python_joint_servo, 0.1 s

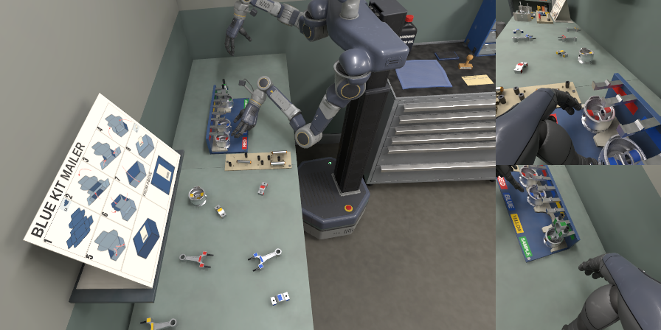R joints 74 80 -56 97 86 -103 -6, 421 -368 242, -23 -11 -97, 88 41 -26, 96, tips 15 -12 123, 21 106 124, 4 106 125, -13 107 122, -28 104 102. L joints -17 29 -37 88 -38 -107 133, 518 34 72, 66 -11 -74, -16 -99 1, 78, tips 15 0 124, 24 -93 126, 6 -94 125, -10 -40 66, -21 -39 59. Torso joints 591. Base. Camera 521 1110 1074, -2 -64 -77, -99 14 -9
right.servo_j([1.287, 1.404, -0.976, 1.688, 1.496, -1.792, -0.106])
right.gripper.move(0.096)
right.move_thumb(0.015, -0.012, 0.123)
right.move_index(0.021, 0.106, 0.124)
right.move_middle(0.004, 0.106, 0.125)
right.move_ring(-0.013, 0.107, 0.122)
right.move_little(-0.028, 0.104, 0.102)
left.servo_j([-0.300, 0.508, -0.649, 1.539, -0.668, -1.875, 2.323])
left.gripper.move(0.078)
left.move_thumb(0.015, 0.000, 0.124)
left.move_index(0.024, -0.093, 0.126)
left.move_middle(0.006, -0.094, 0.125)
left.move_ring(-0.010, -0.040, 0.066)
left.move_little(-0.021, -0.039, 0.059)
torso.move(0.591)
base.move(0.000, 0.000, 0.000)

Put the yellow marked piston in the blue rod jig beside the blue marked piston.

right.servo_j([1.287, 1.404, -0.976, 1.687, 1.495, -1.792, -0.108])
left.servo_j([-0.114, 0.418, -0.660, 1.669, -0.690, -1.795, 2.200])
